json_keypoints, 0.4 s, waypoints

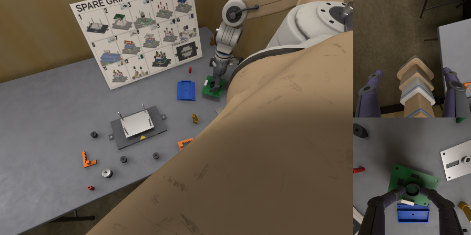R 215 -556 55, 1 0 -100, -52 85 -1, 29, tips 0 -22 146, 0 23 146. L 301 394 217, 0 0 -100, 75 -66 0, 126, tips 0 75 146, 0 -74 147. Base. Head -54 60. Camera 57 -55 618, 29 -40 -87, -81 -59 0
{"right": {"points": [213.9, -555.3, 175.0, 227.8, -576.5, 55.2, 202.3, -535.1, 54.8], "thumb": [0.0, -22.1, 145.6], "index": [0.0, 23.1, 146.2]}, "left": {"points": [301.0, 393.3, 337.2, 355.8, 345.8, 216.8, 245.6, 441.7, 217.5], "thumb": [0.0, 74.6, 146.0], "index": [0.0, -74.0, 146.6]}, "base": [0.0, 0.0, 0.000], "head": [-0.943, 1.046]}

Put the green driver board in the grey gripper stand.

{"right": {"points": [247.7, -469.7, 199.6, 263.2, -476.7, 79.6, 233.0, -462.4, 79.5], "thumb": [0.0, 2.5, 134.6], "index": [0.0, -12.6, 128.6]}, "left": {"points": [301.3, 393.5, 337.0, 356.2, 346.0, 216.7, 246.0, 441.9, 217.3]}, "base": [0.2, 0.1, 0.000], "head": [-0.940, 1.045]}
